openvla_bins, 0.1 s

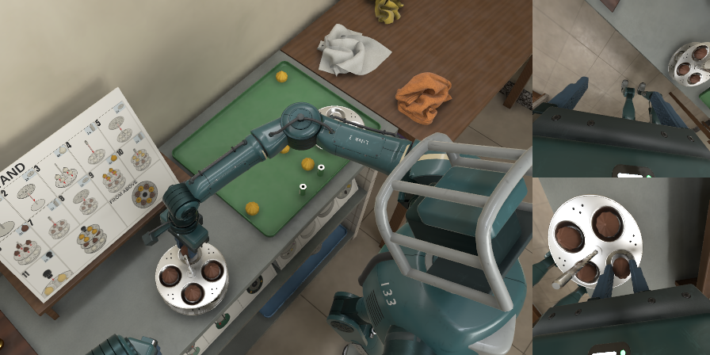R -192 171 1278, -6 57 82, -76 -56 33, 28. L -219 371 932, 1 52 86, 28 -82 49, 110. Base. Camera 1292, -1 -52 -86

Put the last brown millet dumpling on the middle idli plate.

129 130 130 128 128 128 62 128 128 128 128 128 128 255 128 128 128
